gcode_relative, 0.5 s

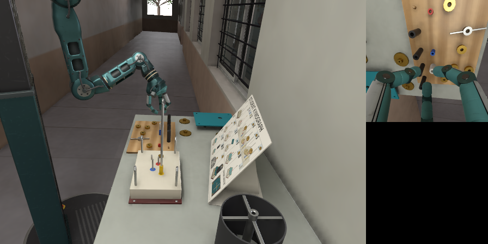R 421 -67 148, 19 -1 -98, -45 89 -9, 26, tips 0 -21 152, 18 11 153, -18 11 153. Base. Camera -30 -979 586, 48 76 -44, 86 -51 6

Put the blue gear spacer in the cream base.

G91 G1 X-0.1 Y0.0 Z-45.3 A0.0 B0.0 C0.0 S26.4
